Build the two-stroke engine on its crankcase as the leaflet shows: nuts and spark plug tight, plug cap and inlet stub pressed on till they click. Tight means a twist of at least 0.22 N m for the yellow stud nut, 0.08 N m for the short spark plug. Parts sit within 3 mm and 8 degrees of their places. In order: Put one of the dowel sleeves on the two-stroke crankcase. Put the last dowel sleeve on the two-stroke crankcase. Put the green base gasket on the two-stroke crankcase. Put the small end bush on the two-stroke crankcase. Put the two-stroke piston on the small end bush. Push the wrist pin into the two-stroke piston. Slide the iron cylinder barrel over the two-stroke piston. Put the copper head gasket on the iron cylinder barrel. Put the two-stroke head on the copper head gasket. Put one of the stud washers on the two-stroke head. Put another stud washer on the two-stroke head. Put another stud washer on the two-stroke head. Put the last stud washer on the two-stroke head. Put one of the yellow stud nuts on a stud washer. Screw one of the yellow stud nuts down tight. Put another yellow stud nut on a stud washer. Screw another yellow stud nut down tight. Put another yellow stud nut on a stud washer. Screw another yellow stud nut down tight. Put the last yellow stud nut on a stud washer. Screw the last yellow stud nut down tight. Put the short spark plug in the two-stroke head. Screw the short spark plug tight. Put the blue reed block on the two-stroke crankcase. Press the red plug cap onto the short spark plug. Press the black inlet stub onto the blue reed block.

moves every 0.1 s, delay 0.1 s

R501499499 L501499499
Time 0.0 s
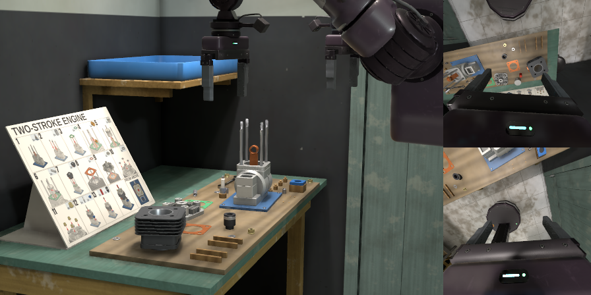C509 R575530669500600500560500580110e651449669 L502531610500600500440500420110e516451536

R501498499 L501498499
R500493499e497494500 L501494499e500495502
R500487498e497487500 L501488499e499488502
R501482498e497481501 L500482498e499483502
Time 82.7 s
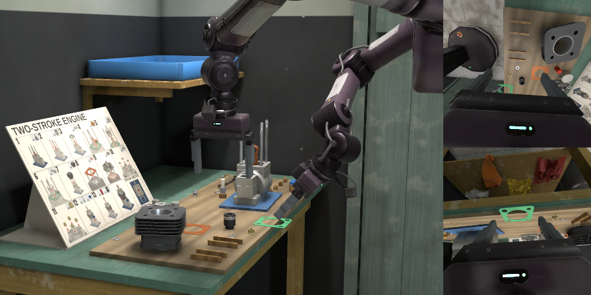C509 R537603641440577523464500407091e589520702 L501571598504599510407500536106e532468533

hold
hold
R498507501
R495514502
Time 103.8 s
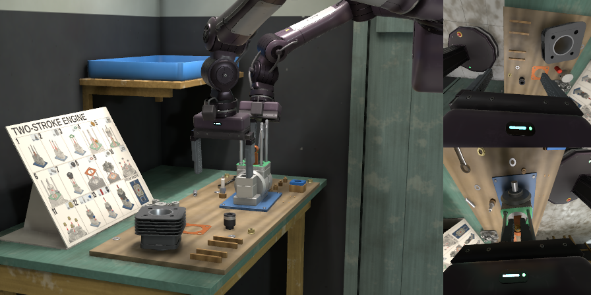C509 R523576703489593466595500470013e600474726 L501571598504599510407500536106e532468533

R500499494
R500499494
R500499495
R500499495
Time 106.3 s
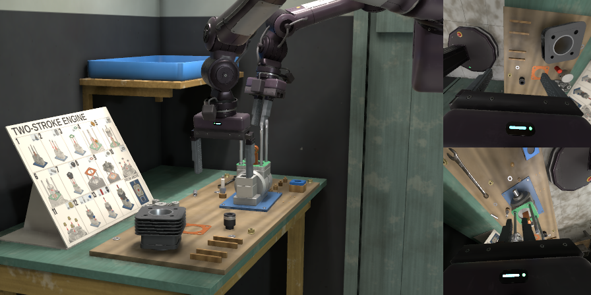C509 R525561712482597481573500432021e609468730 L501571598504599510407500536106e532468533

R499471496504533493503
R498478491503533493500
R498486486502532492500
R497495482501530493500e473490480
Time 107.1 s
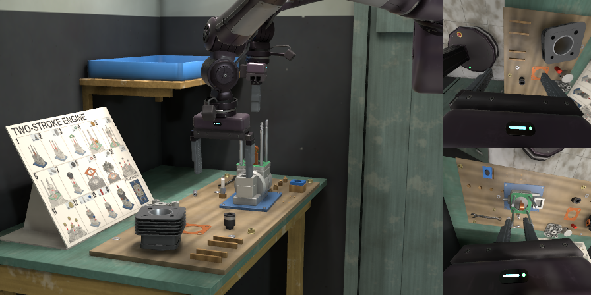C509 R522550700497600500482500402026e595460719 L501571598504599510407500536106e532468532

R500525493500508498500
R502529498
R502530500
R501528500
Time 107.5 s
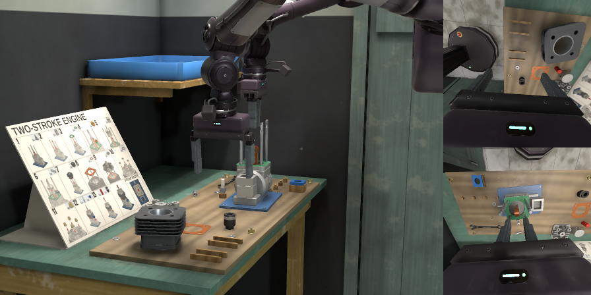C509 R521561697501600500471500404026e589465716 L501571598504599510407500536106e532468532

R501525499
R502519500
R502513500
R501510500
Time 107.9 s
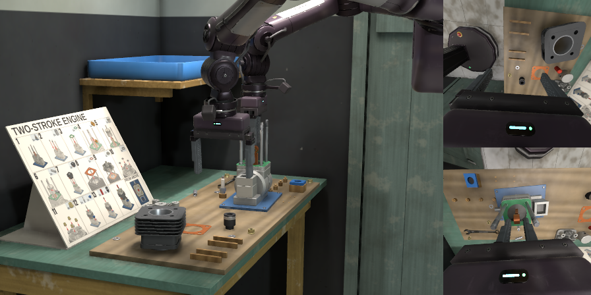C509 R522572697501600500471500404026e587471716 L501571598504599510407500536106e532468532

R501509500
hold
R501500500500501500500
hold
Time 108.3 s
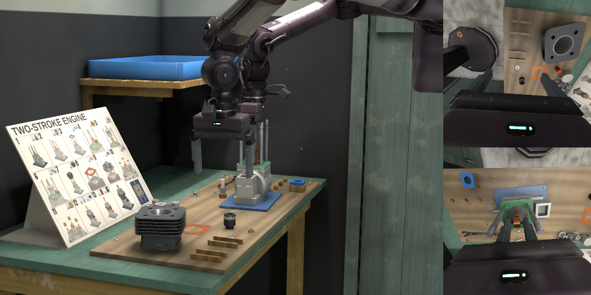C509 R521575697500600500471500404026e587473715 L501571598504599510407500536106e532468532

hold
R502499500500500500497
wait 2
R501499500500500501497
R501499500500500501497
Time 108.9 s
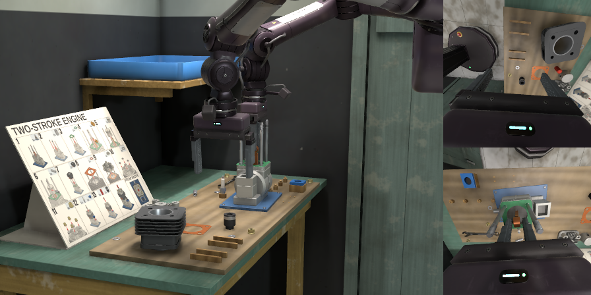C509 R521575697501600500470500404023e587473715 L501571598504599510407500536106e532468532

hold
R502500499500500500497
hold
R501499500500500500497
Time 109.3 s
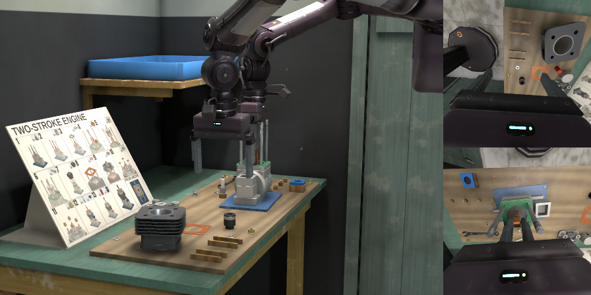C509 R521575697500600500470500404017e587473716 L501571598504599510407500536106e532468532

hold
R501499499500500500497
hold
R501499499500500500508
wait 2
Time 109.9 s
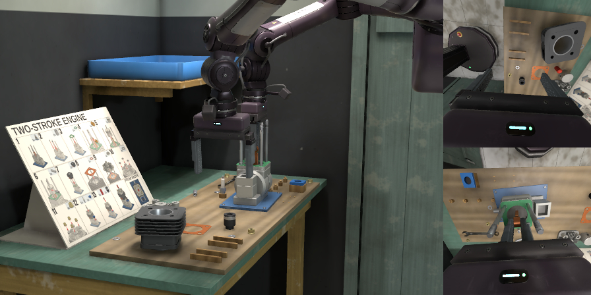C509 R521575697500600500471500404014e587473715 L501571598504599510407500536106e532468532

hold
hold
hold
hold
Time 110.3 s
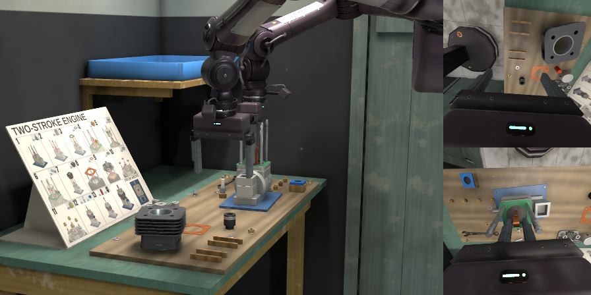C509 R521575697500600500470500404022e587473715 L501571598504599510407500536106e532468532

hold
hold
R502500501
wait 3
R502486500
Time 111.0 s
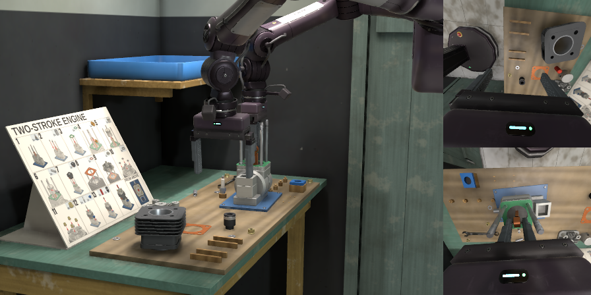C509 R521575697500600500470500404022e587474715 L501571598504599510407500536106e532468532

R501471500
R501459500
R502455500
R503459501500499500500
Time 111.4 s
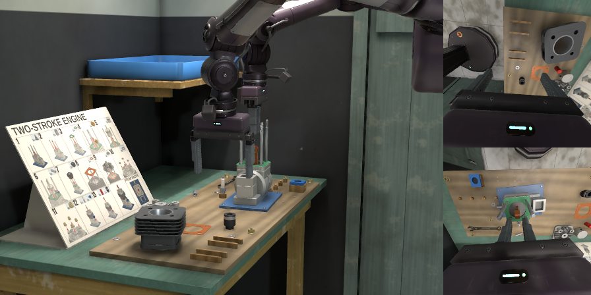C509 R521561697500600500470500404022e589468717 L501571598504599510407500536106e532468532

R505468504500497499500e503478495
R509478511499493498500e504482497
R513485518499488497500e506489501
R518491525499485496500e507492503
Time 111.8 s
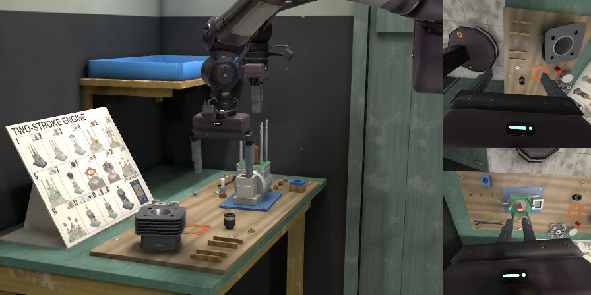C509 R524549701502600500478500402022e593459717 L501571598504599510407500536106e532468532

R521496529500482495500
R523507530500479494500
R523518530500477494500
R523530533501474494500
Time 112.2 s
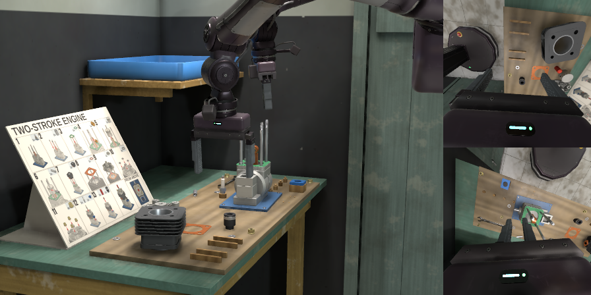C509 R533550713510600501508500400022e597456719 L501571598504599510407500536106e532468532

R524539536502471493500
R525542536503470493500
R524541535504471494500e498525506
R522537533504473495500e504531511
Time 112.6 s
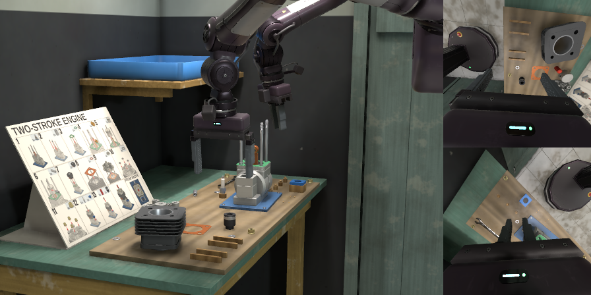C509 R543567729518598510550500414022e596461721 L501571598504599510407500536106e532468532

R520533530504476496500e504527509
R516526523504481497500e502520505
R512519516503486498500e501516503
R506509508502492499500e500509501
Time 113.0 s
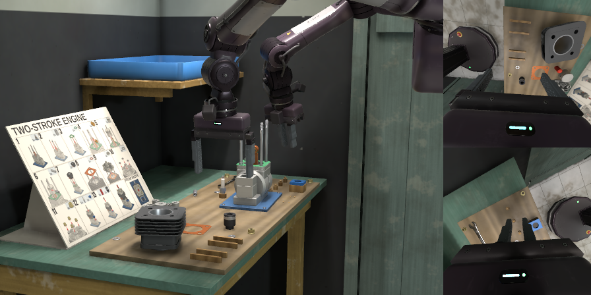C509 R551581742519596522576500435022e599472725 L501571598504599510407500536106e532468532

Re498504499
R501498499500500500500
hold
hold
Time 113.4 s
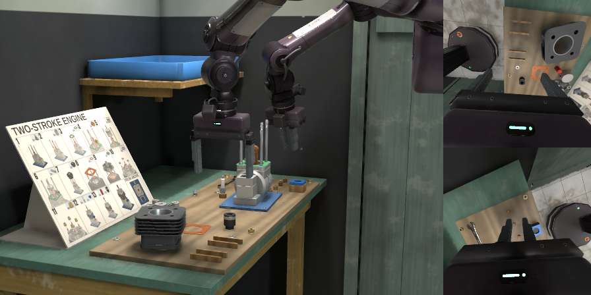C509 R551583743519595523579500438022e600474726 L501571598504599510407500536106e532468532

B505496500
B515490500
B525484500
B532479500
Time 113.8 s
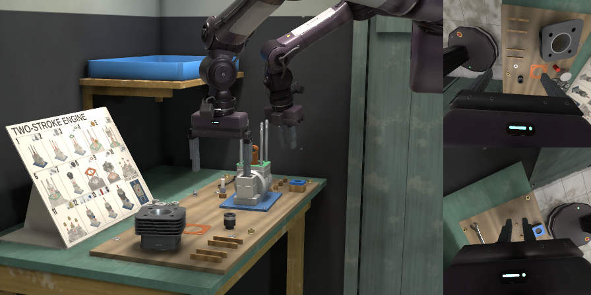C509 R549581746518595524579500438022e598474729 L498570601503599510407500536106e530468535

B536475500
B538474500
B537475500
B532479500
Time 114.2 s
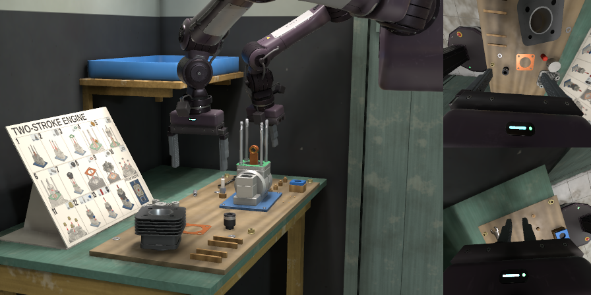C509 R536583764519595523579499438022e587474744 L486571618504599509407500536106e519469551

B525484500
B516489500
hold
hold
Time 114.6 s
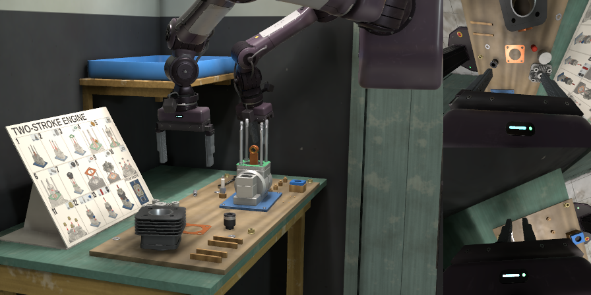C509 R530583773519596523579500438022e579474756 L479571628504599509407500536106e511468561

hold
R501499499
hold
hold
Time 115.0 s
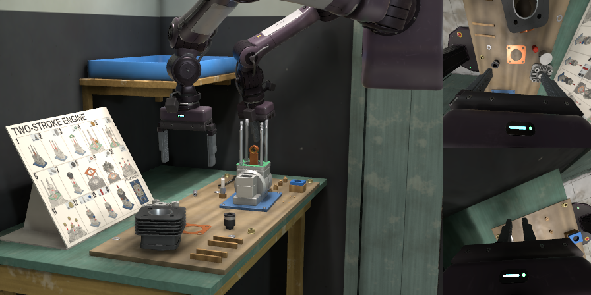C509 R531582772518595523579500438022e579474756 L480570626504599510407500536106e511468561

hold
hold
hold
hold
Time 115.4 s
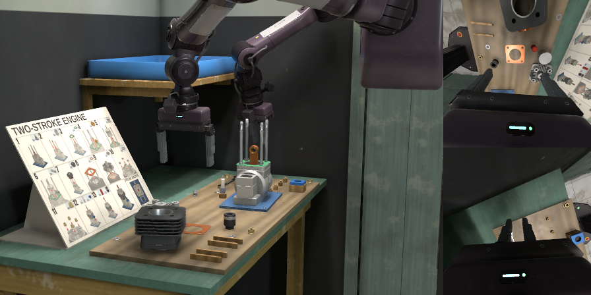C509 R530583773519595523579500438022e579474756 L479571627504599510407500536106e510468562

L490508504499499501489
L478519509497498501471
L468528514496498501500
L462532516496498502460
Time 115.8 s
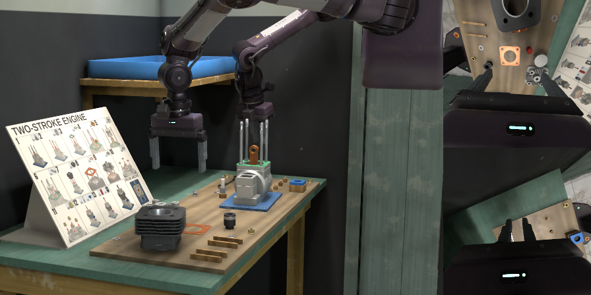C509 R530583772519595523579500438022e579474755 L473577630503600507406501534106e508471568

L464530515496498502460
L470525513496498502461
L481522508498498502500
L490520503499499502500
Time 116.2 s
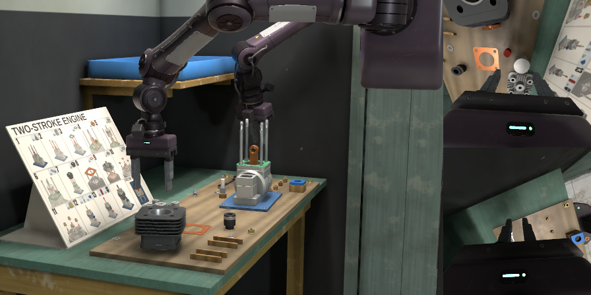C509 R530583773519595523579500438022e579474756 L458590637501600501405501531063e505481589

L496516500
L499511500
L501507498
L501503498
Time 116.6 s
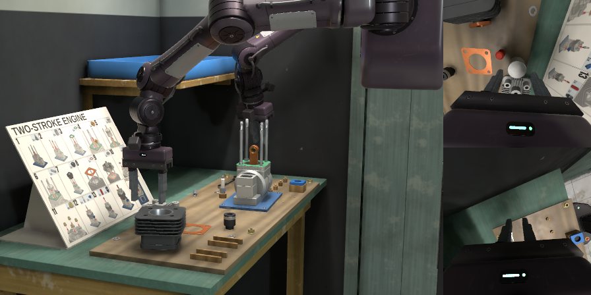C509 R530583773518595523579500438022e579474756 L456596637500600500405500531060e506487595

hold
hold
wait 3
L501499497
hold
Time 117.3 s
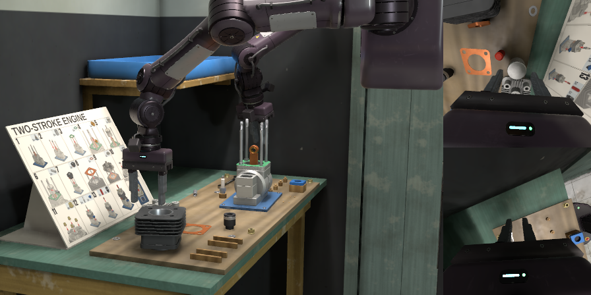C509 R530583773519595523579500438022e579474756 L455597637500600500405500531060e506488595

hold
hold
L502505498
L502511498500499500500
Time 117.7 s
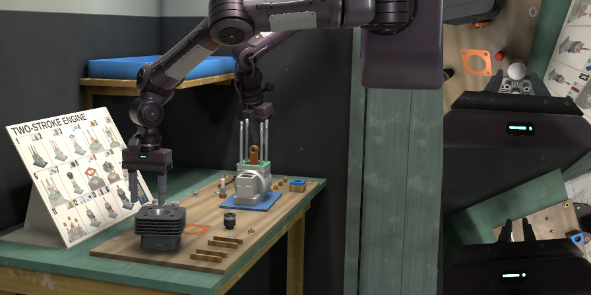C509 R530583773519595523579500438022e579474756 L455597637500600500405500531060e506488595

L502514498
L501512498500500500500e504518509
L501509498e504517508
L501506498e503512507
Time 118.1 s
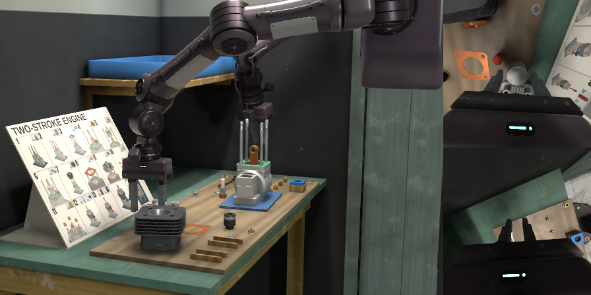C509 R530583773519595523579500438022e579474756 L455603637500600500405500530060e507493596

hold
L502500499
hold
L502499499500500500492
hold
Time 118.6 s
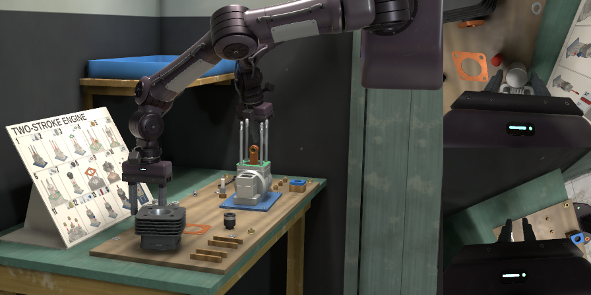C509 R530583773519595523579500438022e579474756 L455604637500600500405500530060e507495597

hold
hold
hold
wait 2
L502499498500500500492
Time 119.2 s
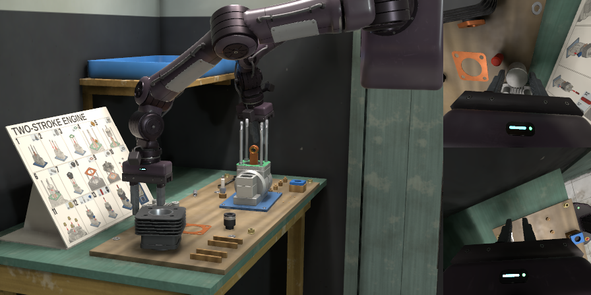C509 R530583773519595523579500438022e579474756 L455604637500600500405500530052e507495597

hold
L501499499500500500492
hold
hold
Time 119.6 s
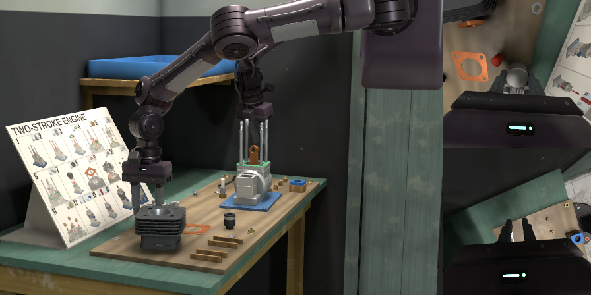C509 R530583773519595523579500438022e579474756 L455604637500600500405500530046e507495597

L502499498
hold
hold
hold
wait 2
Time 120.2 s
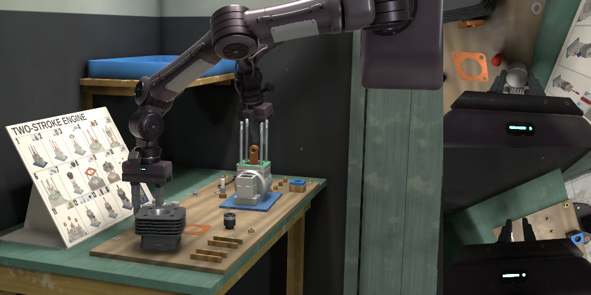C509 R530583773519595523579500438022e579474756 L455604637500600500405500530046e507495597

L503499498
hold
hold
hold
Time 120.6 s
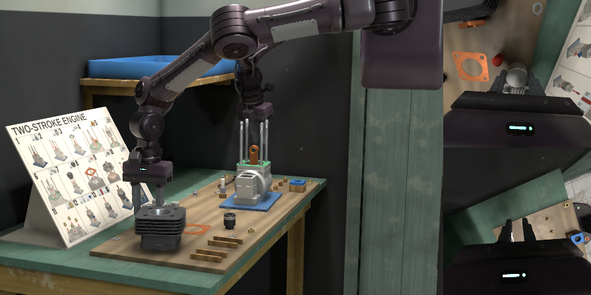C509 R530583773519595523579500438022e579474756 L456604636500600500405500530046e507495596

hold
hold
hold
hold
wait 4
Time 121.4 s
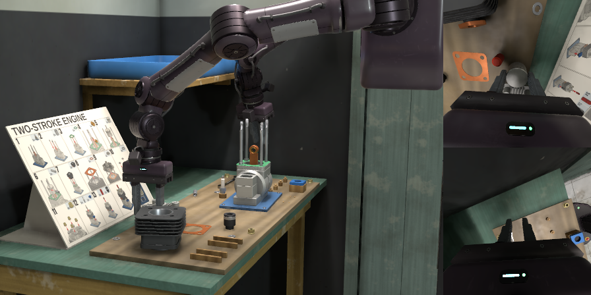C509 R530583773519595523579500438022e579474756 L456604636500600500405500530046e507495597

hold
hold
L501488499
L502477500500501500500
L506466503501506500500
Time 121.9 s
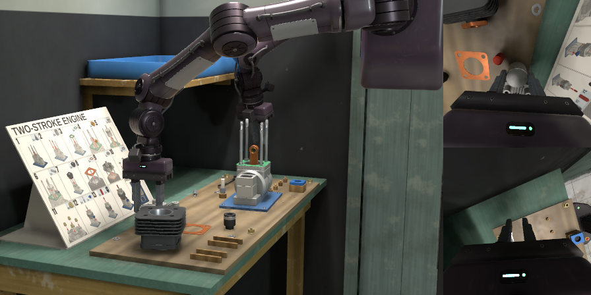C509 R530583773519595523579500438022e579474756 L455601637500600500405500531046e507494596

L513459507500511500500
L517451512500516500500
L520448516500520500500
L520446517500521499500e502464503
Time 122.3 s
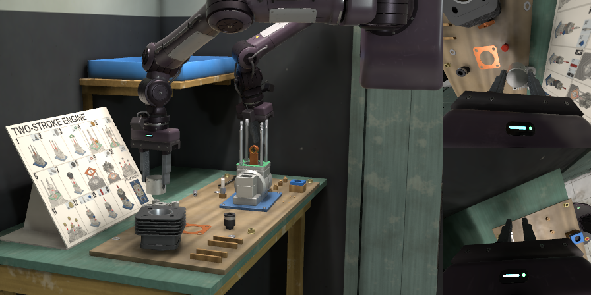C509 R530583772519595523579500438022e579474756 L461582641499600500413499549046e505482589

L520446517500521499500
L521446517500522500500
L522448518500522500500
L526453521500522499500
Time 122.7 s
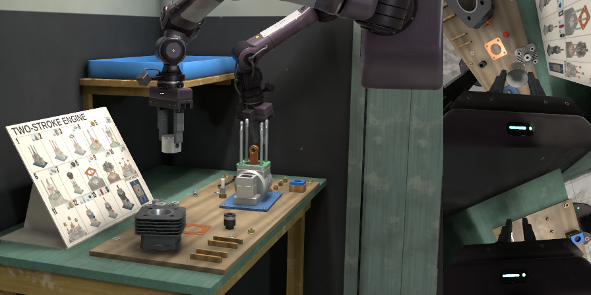C509 R530583773519595523579500438022e579474756 L470558649499600500434499575046e507466588

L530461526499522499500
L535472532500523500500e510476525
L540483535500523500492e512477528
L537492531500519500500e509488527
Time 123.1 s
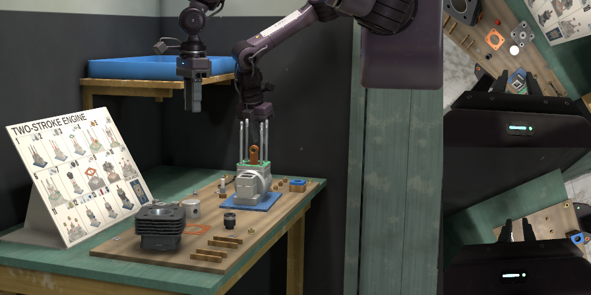C509 R530583773519595523579500438022e579474756 L484543662500600500464500593039e510454594

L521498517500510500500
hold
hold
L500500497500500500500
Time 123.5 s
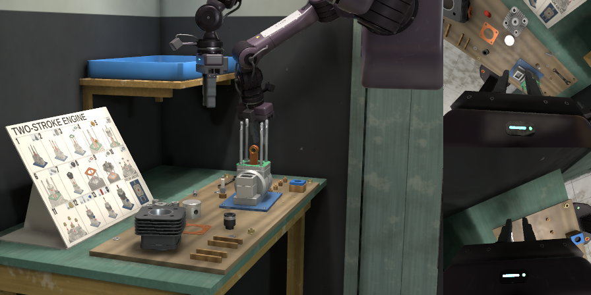C509 R530583773519596523579500438022e579474755 L491542669500600500477500597035e513450600

L502498499500500500521
L502493499500501500500
L501490498500503500525
L498502495500507500500
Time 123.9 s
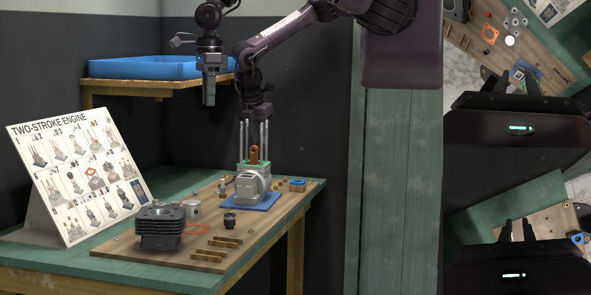C509 R530583773519596523579500438022e579474756 L491541669500600499478501598036e513450600

L495519492500512500500
L493536489501518500500
L491546487501522500500
L491551486500525500500
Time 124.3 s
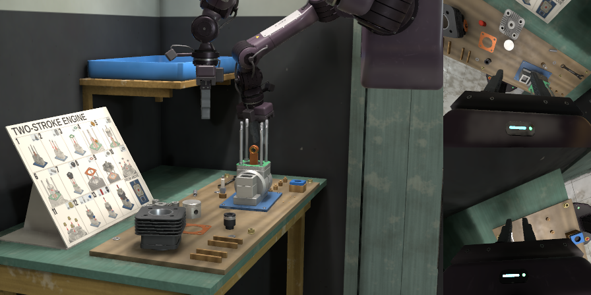C509 R530583773519595523579500438022e579474755 L489552666500600500500500600060e512453599

L492552487500526500500
L492552487501526500500e491534502
L491551487501525500500e491540499
L492548486501523500500e494539501
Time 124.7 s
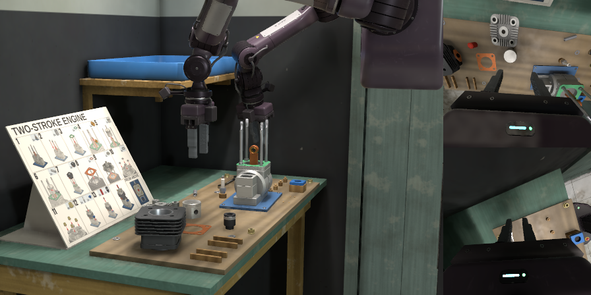C509 R530583773518596523579500438022e579474756 L484575661501600500539500592060e508464600

L493542488500520501500e496537500
Re496502498 L496533493500513501500e498531502
L499525496501506500500
L500515498
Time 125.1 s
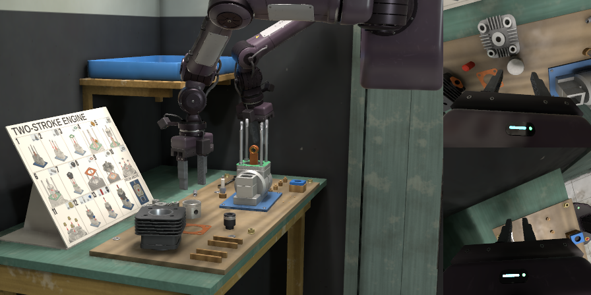C509 R530583773519595523579500438022e579474756 L481593657501600500561500579060e506480599

L501508499
L501504499
L501502499
hold
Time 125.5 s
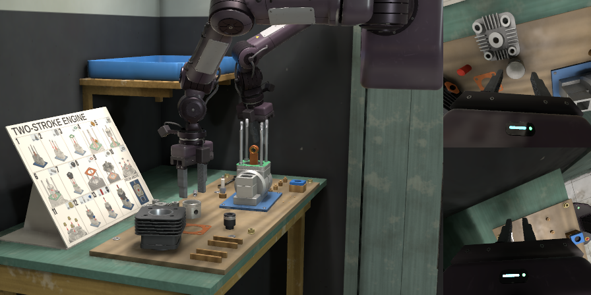C509 R530583773519596523579500438022e579474756 L481597657501600500562499579060e506483600

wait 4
L500499499
hold
hold
hold
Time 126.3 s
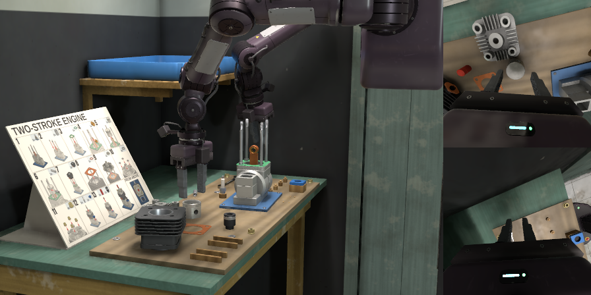C509 R530583773519595523579500438022e579474756 L481597657500600501561499579060e506483600

L499506498500497500500
L498512497499494500500
R501499499 L499514497
L500512498500498501500
